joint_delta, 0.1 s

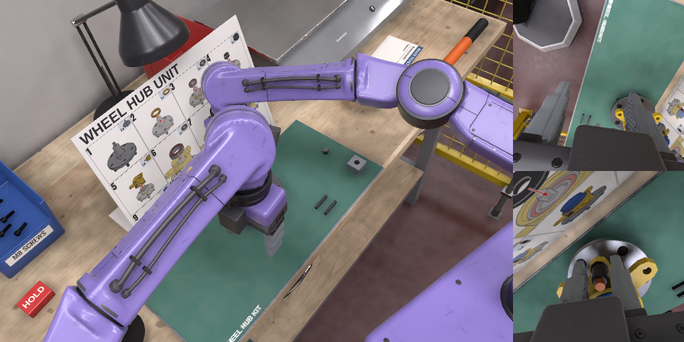R joints 101 -10 61 40 -30 -96 86, 607 39 100, 0 0 -100, -23 -97 0, 27. L joints 115 53 94 125 -20 -125 -130, 361 154 257, 0 0 -100, 93 36 0, 63. Torso joints 794. Base. Camera 40 319 888, 52 -30 -80, -57 -82 -7

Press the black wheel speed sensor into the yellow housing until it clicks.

R503500501499504495501500 B500500500
